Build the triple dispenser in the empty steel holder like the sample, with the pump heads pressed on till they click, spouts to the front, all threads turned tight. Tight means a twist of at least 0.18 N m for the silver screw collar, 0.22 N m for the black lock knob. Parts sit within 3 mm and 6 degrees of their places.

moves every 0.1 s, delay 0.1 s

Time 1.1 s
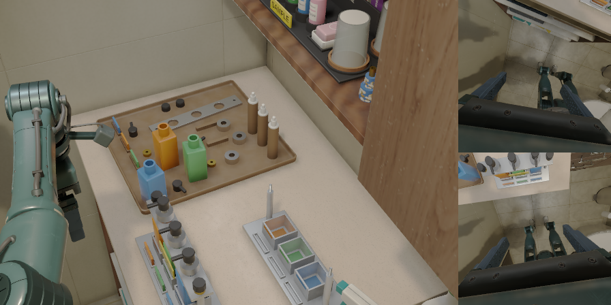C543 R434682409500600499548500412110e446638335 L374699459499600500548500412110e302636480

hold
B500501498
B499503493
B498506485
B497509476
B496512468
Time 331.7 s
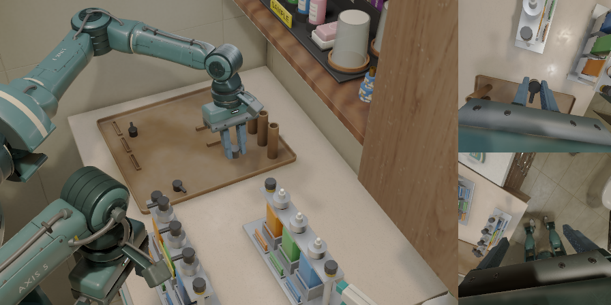C543 R463682365499600500461500408110e413638309 L503726487510598482414499449023e428671528

L531490454499466500500
L533493454500465500500
L533496454500465500500e547514468
L533498454500466500500
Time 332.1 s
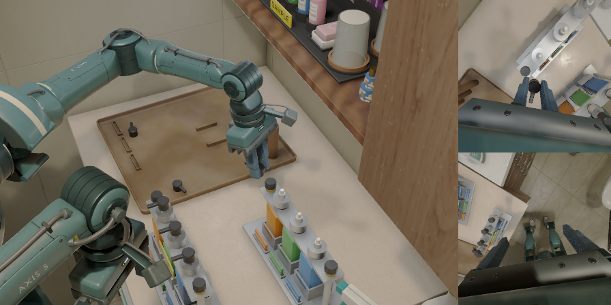C543 R463682365499600500461500408110e413638309 L516722468517598489448499415023e445678519

L533497454500465499500
L532499455500465500500
L532499455500465500500
L531500455500467499500
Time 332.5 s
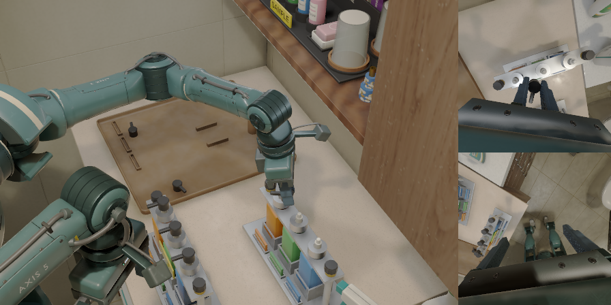C543 R463682365499600500461500408110e413638309 L530721449519598499495500400023e463682502

L528502457500468499500
L522503464500473499500
L516503473500480499500
L509504486500489500500e507496479
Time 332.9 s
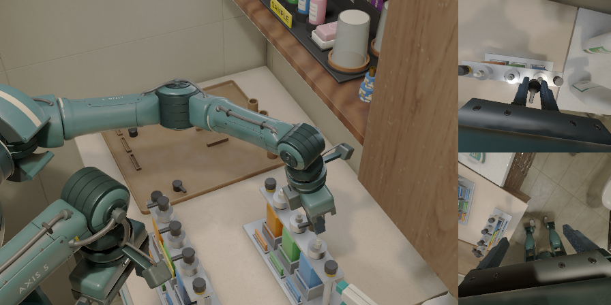C543 R463682364499600500461500408110e413638309 L541722433519598507537500407023e475683480

L504504496499496500500
L501504500
L500505501
hold
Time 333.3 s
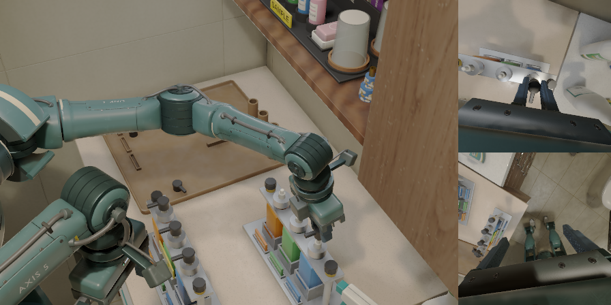C543 R463682365499600500461500408110e413638309 L543723430519598508543499410023e477683474

hold
hold
L499501500
L499503500
L500505500
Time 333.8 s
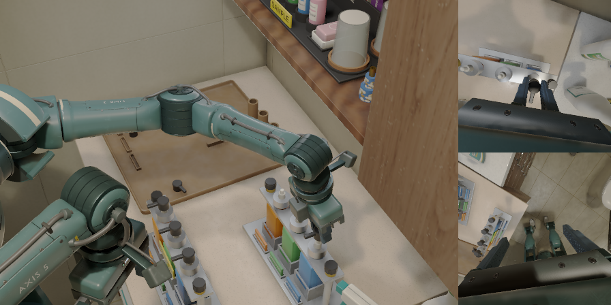C543 R463682365499600500461500408110e413638309 L542724430518598508542499409023e477683475

L500506500
L500506500
L500505500
L500504500
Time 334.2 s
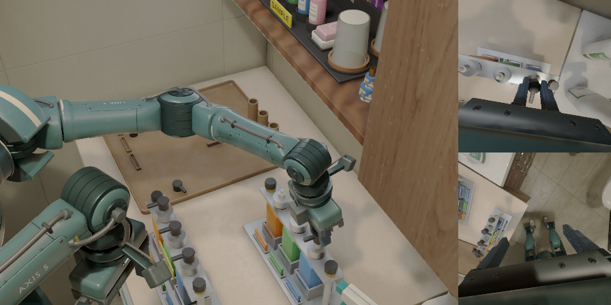C543 R463682365499600500461500408110e413638309 L542726431518598508542499409023e476684475

L500503500
hold
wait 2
L500505500
L500509500
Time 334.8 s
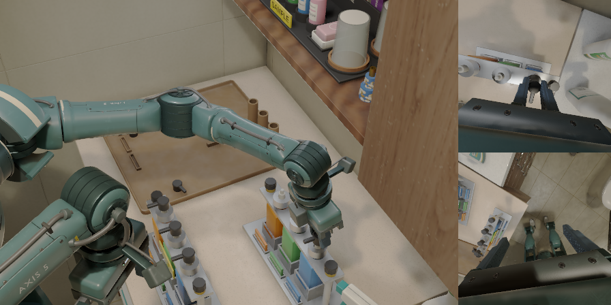C543 R463682365499600500461500408110e413638309 L542727431518598508542499409023e476685475

L500512500
L500516500
L500518500
L500520501
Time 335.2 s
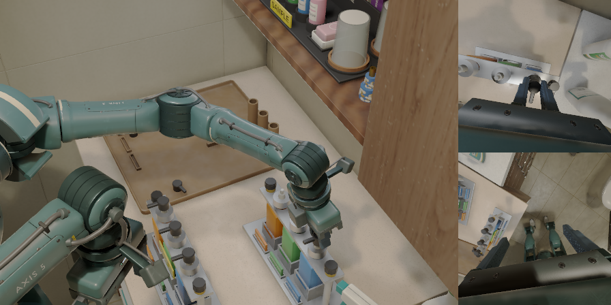C543 R462682365500600500461500408110e413638309 L542728430520598508543498409023e476685475

L500520501
hold
hold
L500511501
L500503501
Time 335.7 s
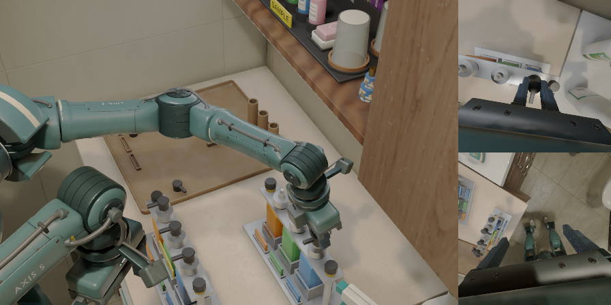C543 R462682364500600500461500408110e413638309 L542728430520598507543498410023e476686475

L501500500
L500498500
hold
L500497500
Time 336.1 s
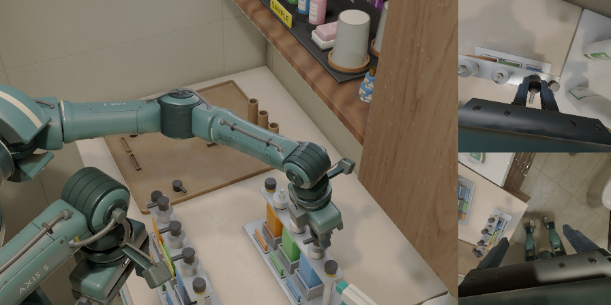C543 R463682364499600500461500408110e413638309 L542728430519598508542499409023e476685475

hold
hold
L500497500501500500511
hold
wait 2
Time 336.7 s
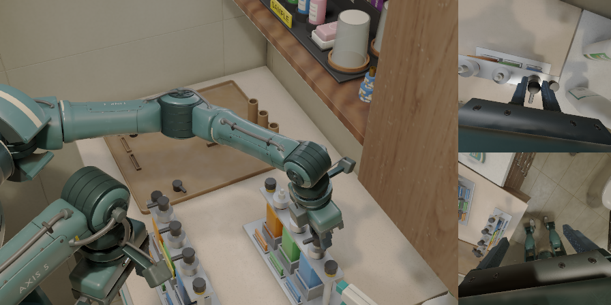C543 R463682365499600500461500408110e413638309 L542727430519598508543499410032e476685475

L499495501
L499482501500501500500
L491477508501501497500
L477484520503499494500
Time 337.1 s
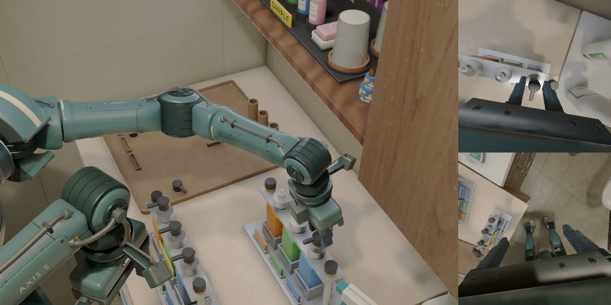C543 R463682365499600500461500408110e413638309 L542724431519598508542500409034e477684475

L466498532503494494505e481501548
L462510537502487497500
L460518539501481500500
L461521538500478502500
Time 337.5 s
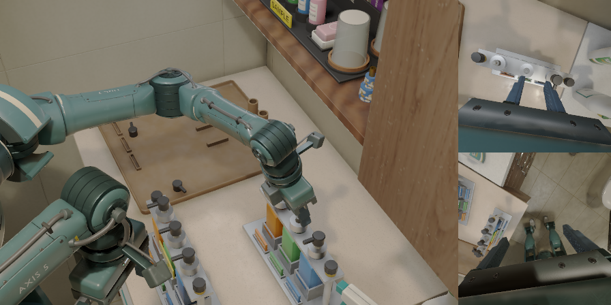C543 R463682365499600500461500408110e413638309 L530721442525596514549499413039e470683491

L461521539499477502500
L461521538499477502500
L461521538499477501500
L462521538499477501500
